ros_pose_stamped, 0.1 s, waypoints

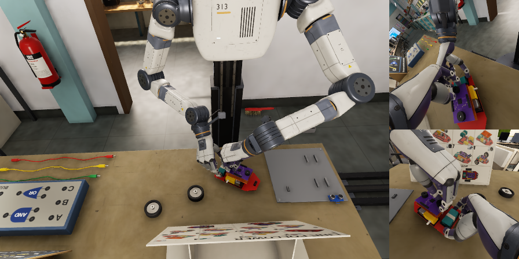R 381 -60 25, 16 51 -84, 96 -27 2, 34, tips 20 14 124, 16 82 125, 6 44 73, -10 40 65, -22 40 58. L 402 -22 68, 0 1 -100, 34 94 1, 1, tips 2 -35 124, 29 -58 125, 7 -45 69, -10 -42 61, -22 -41 55. Base. Camera 932 -107 771, -72 -5 -70, -1 100 -7
right_pose: {position: {x: 0.3806, y: -0.0595, z: 0.0246}, orientation: {x: -0.762, y: -0.584, z: -0.229, w: 0.161}}
right_gripper: {position: 0.0338}
right_thumb: {thumb_x: 0.0199, thumb_y: 0.0142, thumb_z: 0.1238}
right_index: {index_x: 0.0164, index_y: 0.0824, index_z: 0.1251}
right_middle: {middle_x: 0.0061, middle_y: 0.0437, middle_z: 0.0732}
right_ring: {ring_x: -0.0096, ring_y: 0.0400, ring_z: 0.0652}
right_little: {little_x: -0.0216, little_y: 0.0397, little_z: 0.0585}
left_pose: {position: {x: 0.4022, y: -0.0223, z: 0.0677}, orientation: {x: -0.174, y: -0.985, z: -0.005, w: 0.001}}
left_gripper: {position: 0.0013}
left_thumb: {thumb_x: 0.0019, thumb_y: -0.0354, thumb_z: 0.1241}
left_index: {index_x: 0.0285, index_y: -0.0582, index_z: 0.1250}
left_middle: {middle_x: 0.0066, middle_y: -0.0452, middle_z: 0.0692}
left_ring: {ring_x: -0.0099, ring_y: -0.0422, ring_z: 0.0610}
left_little: {little_x: -0.0220, little_y: -0.0408, little_z: 0.0551}
base: {forward: 0.0000, left: 0.0000, turn_left: 0.000}

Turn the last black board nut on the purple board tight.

right_pose: {position: {x: 0.3784, y: -0.0606, z: 0.0153}, orientation: {x: -0.768, y: -0.582, z: -0.216, w: 0.158}}
right_gripper: {position: 0.0317}
right_thumb: {thumb_x: 0.0151, thumb_y: 0.0154, thumb_z: 0.1239}
right_index: {index_x: 0.0154, index_y: 0.0790, index_z: 0.1250}
right_middle: {middle_x: 0.0061, middle_y: 0.0437, middle_z: 0.0725}
right_ring: {ring_x: -0.0096, ring_y: 0.0400, ring_z: 0.0653}
right_little: {little_x: -0.0215, little_y: 0.0397, little_z: 0.0585}
left_pose: {position: {x: 0.4033, y: -0.0225, z: 0.0680}, orientation: {x: -0.174, y: -0.985, z: -0.008, w: 0.004}}
left_gripper: {position: 0.0060}
left_thumb: {thumb_x: 0.0067, thumb_y: -0.0311, thumb_z: 0.1233}
left_index: {index_x: 0.0247, index_y: -0.0631, index_z: 0.1250}
left_middle: {middle_x: 0.0066, middle_y: -0.0453, middle_z: 0.0676}
left_ring: {ring_x: -0.0099, ring_y: -0.0421, ring_z: 0.0607}
left_little: {little_x: -0.0217, little_y: -0.0408, little_z: 0.0548}
base: {forward: 0.0000, left: 0.0006, turn_left: 0.000}
